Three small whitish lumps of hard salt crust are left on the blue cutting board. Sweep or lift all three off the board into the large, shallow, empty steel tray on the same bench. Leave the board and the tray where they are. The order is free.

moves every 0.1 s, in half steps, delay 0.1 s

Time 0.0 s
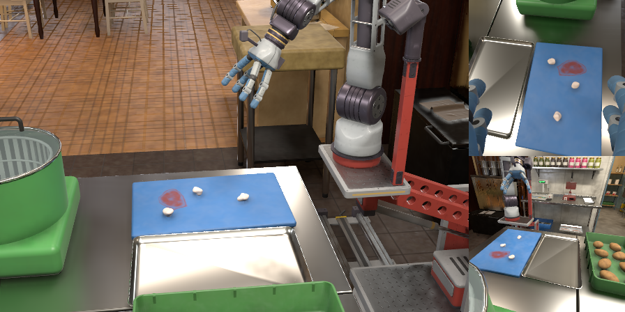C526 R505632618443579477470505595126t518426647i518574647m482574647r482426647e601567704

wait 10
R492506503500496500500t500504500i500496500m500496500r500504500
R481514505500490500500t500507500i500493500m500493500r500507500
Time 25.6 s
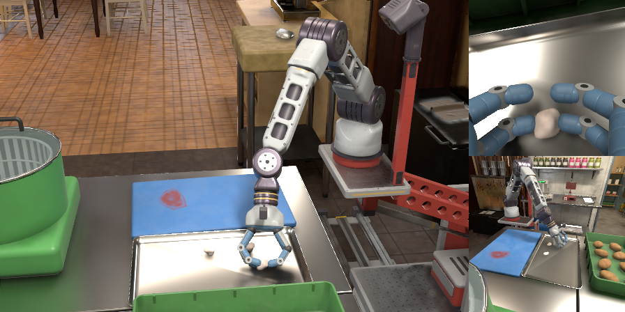C526 R517716542494579438400500510017t518479629i518512628m482519631r482481630e560603640

Ri500514501m500511500r500489501
Rm500506500r500494500
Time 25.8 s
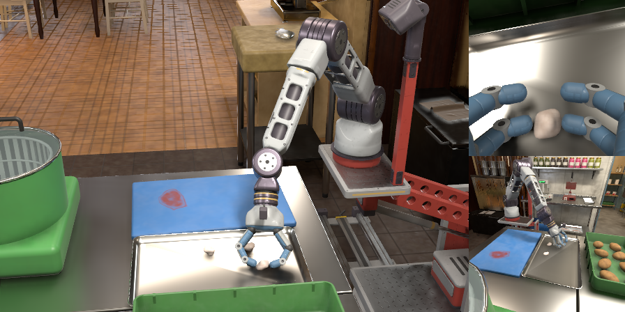C526 R517716542494579438400500510036t518472631i518524630m482525630r482475630e560603640

R500498500i500503500r500498500
R500488500t500500499
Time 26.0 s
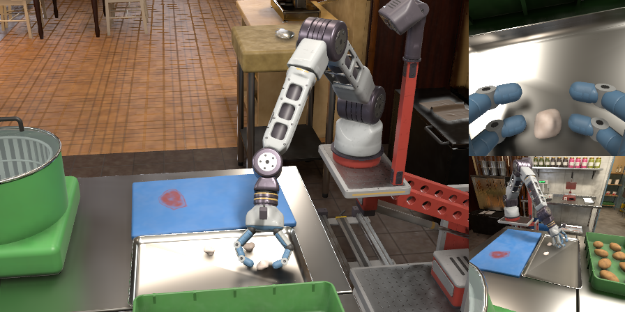C526 R517716542494579438400500510046t518469632i518530630m482530630r482469631e560603640

R500472500
R501446504
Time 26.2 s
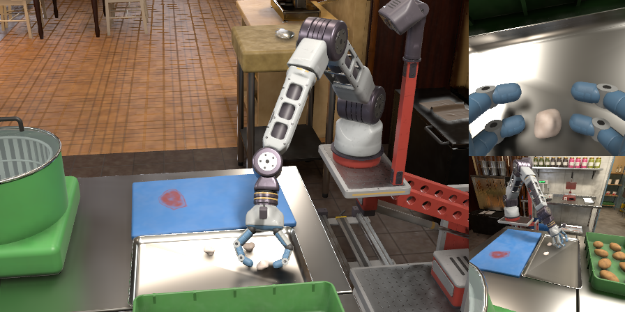C526 R517715542494579439400500510047t518468632i518531631m482531630r482469631e560602640

R502426512t500498501i500503502m500503502r500497502
R503414525t500494507i500506507m500506507r500494507
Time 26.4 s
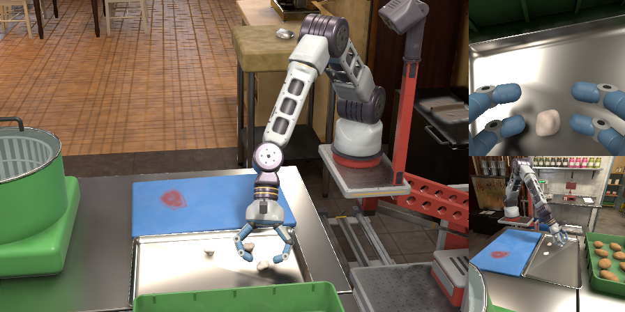C526 R517710543494579438400500510046t518469631i518531631m482531630r482469631e561600642

R502414531t500493510i500509511m500509511r500491511
R503428535t500493509i500507509m500507509r500493509
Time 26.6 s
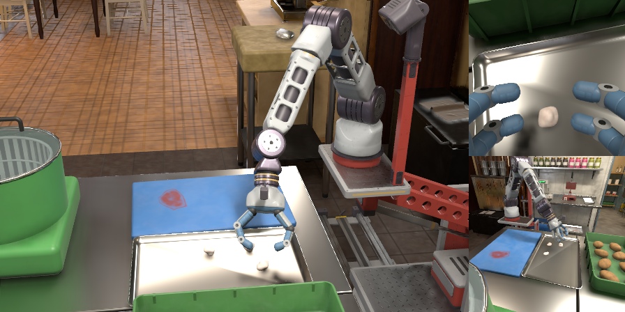C526 R517702545494578438400500510052t518466634i518534634m482534633r482466633e564595647

R503446535
R502464527t500496503
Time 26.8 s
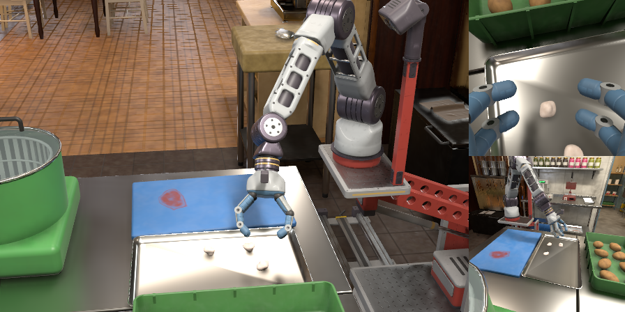C526 R518694548494578438400500510064t518461641i518541641m482540641r482460641e566590651

R502478516t500498501
R501492506t500501499
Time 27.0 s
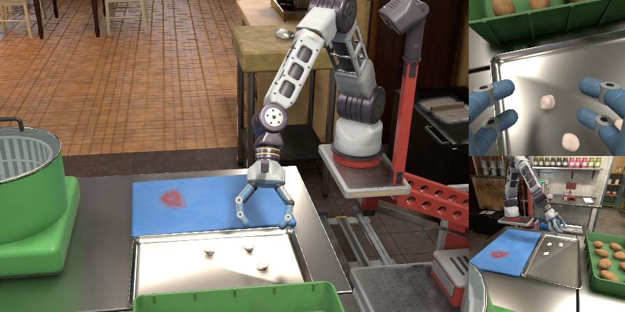C526 R518689551494578438401500510067t518459643i518541642m482541642r482459642e568587655

Rt500502499
hold
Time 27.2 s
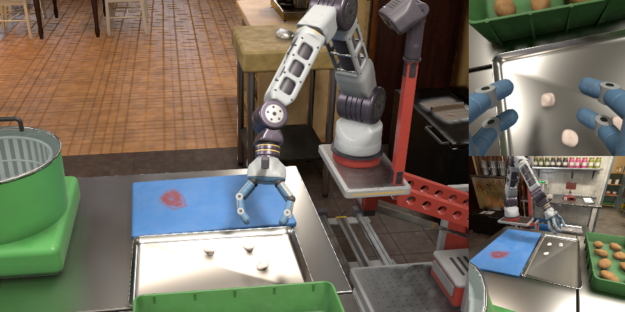C526 R518688552494579439400500510066t518459643i518541642m482541642r482459642e568587656

hold
R500500500
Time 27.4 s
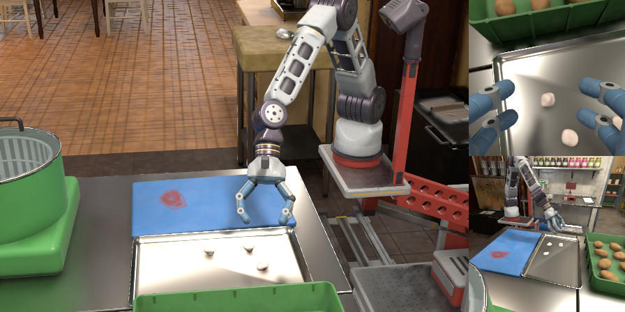C526 R518688552494579439400500510066t518459643i518541642m482541642r482459642e568587656

hold
hold
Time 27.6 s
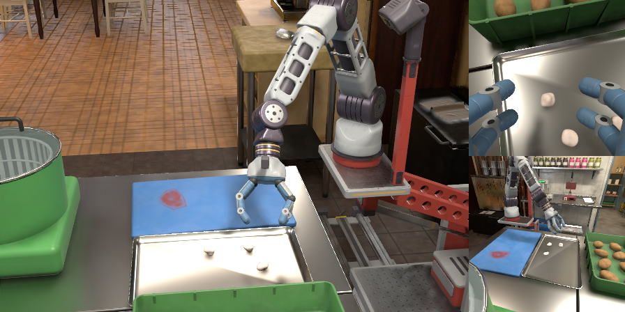C526 R518688552494579439400500510066t518459643i518541642m482541642r482459642e568587656

hold
hold
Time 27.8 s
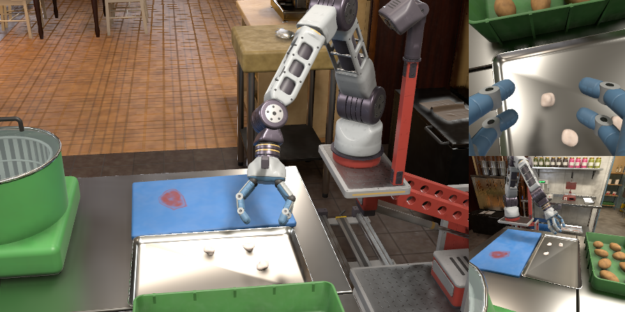C526 R518688552494579439400500510066t518459643i518541642m482541642r482459642e568587656

hold
hold
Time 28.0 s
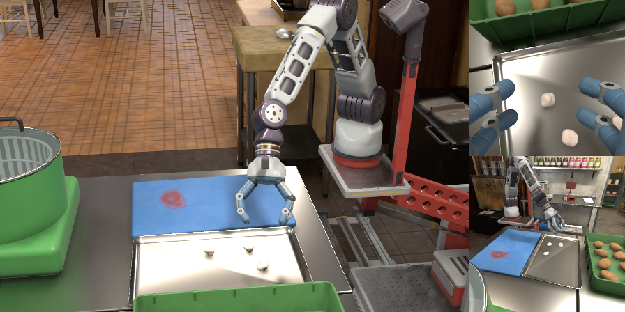C526 R518688552494579439400500510066t518460643i518541642m482541642r482459642e568587656

done
